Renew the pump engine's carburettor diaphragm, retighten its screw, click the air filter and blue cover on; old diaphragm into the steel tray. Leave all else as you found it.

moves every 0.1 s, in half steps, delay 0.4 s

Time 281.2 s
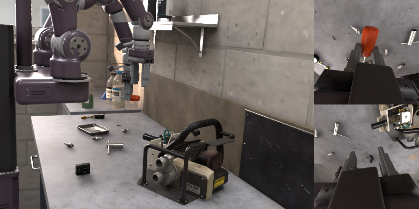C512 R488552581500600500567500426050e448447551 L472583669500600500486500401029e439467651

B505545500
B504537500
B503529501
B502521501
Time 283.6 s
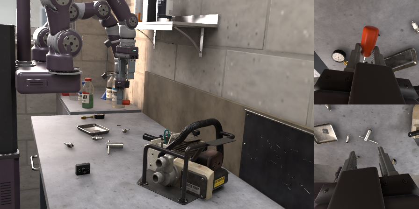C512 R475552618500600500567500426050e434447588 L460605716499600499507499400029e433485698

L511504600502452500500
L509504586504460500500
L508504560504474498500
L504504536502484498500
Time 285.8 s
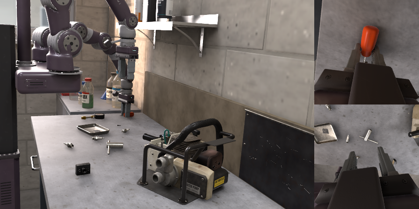C512 R474552618500600500567500426050e434447588 L465626752500600500562500422029e431519717

L498506496500500500517
hold
hold
L500498500502500500500
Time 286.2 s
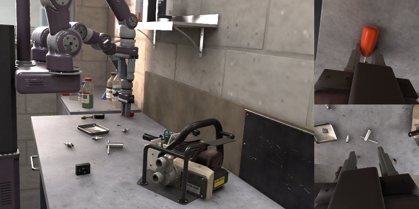C512 R474552618500600500567500426050e435447588 L465626752500600500563500422029e431519717

hold
hold
hold
L498490498
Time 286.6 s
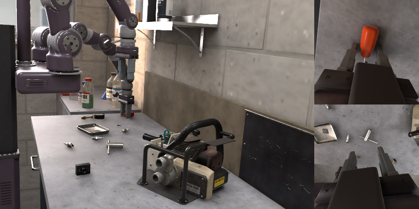C512 R475552618500600500567500426050e434447588 L465627752500600500563500422046e432520717

L498482498
L498470496
L498460490500502500500
L496452474500506500500
L494450456500512500516
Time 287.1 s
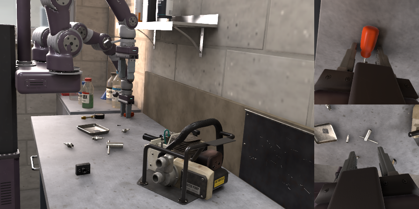C512 R475552618500600500567500426050e434447588 L465626752500600500563500422046e431518717

L493460430500518500500
L489474408498524502500
L485482394498528502500
L483482390498530500500
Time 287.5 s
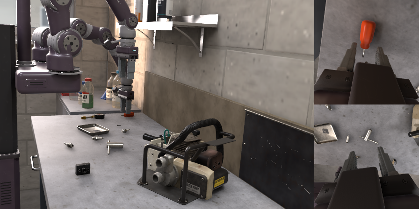C512 R475552619500600500567500426050e434447588 L464618749500600501560500420046e432506715

L483470394498532500500
L483454398498534502500
L485434408498532502500
L483422420498528500500
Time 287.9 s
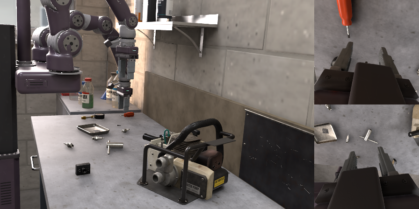C512 R475552618500600500567500426050e434447588 L462612729500600501545500411062e434494704

L483424434498524500500
L482432450498518502500
L488448468498512502500
L492466482
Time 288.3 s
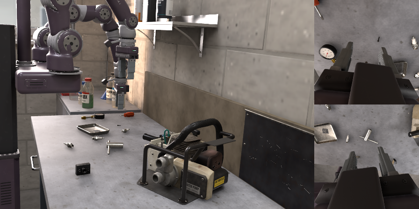C512 R475552618500600500567500426050e434447588 L459601708500600501522501403062e432478691

L496484492
hold
L498498498500502500500
L498498498
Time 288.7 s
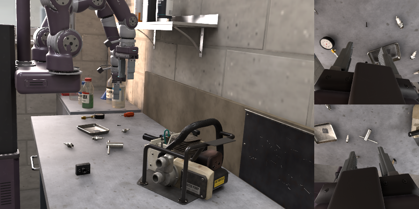C512 R474552618500600500567500426050e435447588 L456588699500600501511501401062e427468685

hold
hold
B497497500
B492492500
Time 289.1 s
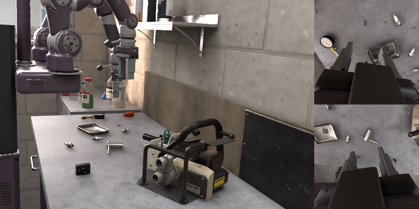C512 R475552618500600500567500426050e434447588 L456587698500600500510500401062e426468684

B487486500
B482480500
B477474499
B472469499
